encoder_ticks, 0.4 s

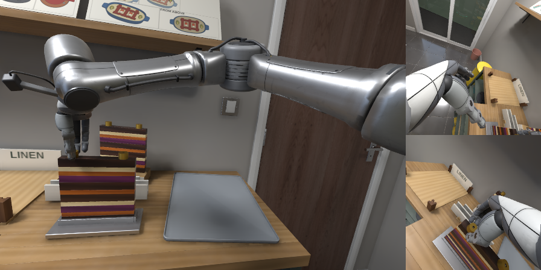R joints 99 37 -90 94 66 -79 99, 740 -25 214, 0 0 -100, 96 -28 0, 27, tips 15 29 134, 25 72 135, 6 72 135, -11 73 131. L joints 93 82 -59 125 -108 88 -23, 575 231 370, 64 -49 -59, -36 -87 34, 104, tips 9 10 133, 25 -112 135, 7 -113 135, -11 -113 131. Torso joints 717. Base. Camera 195 89 386, 66 -72 -21, -72 -69 9
3178,2470,1023,3123,2793,1151,3174,27,15,29,134,25,72,135,6,72,135,-11,73,131,3101,2984,1377,3469,819,3049,1792,104,9,10,133,25,-112,135,7,-113,135,-11,-113,131,717,0,0,2048

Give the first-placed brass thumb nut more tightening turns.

3177,2471,1023,3123,2794,1151,3175,3,17,38,134,25,65,135,6,64,135,-11,64,131,3101,2984,1377,3469,819,3049,1792,104,9,10,133,25,-112,135,7,-113,135,-11,-113,131,717,0,0,2048
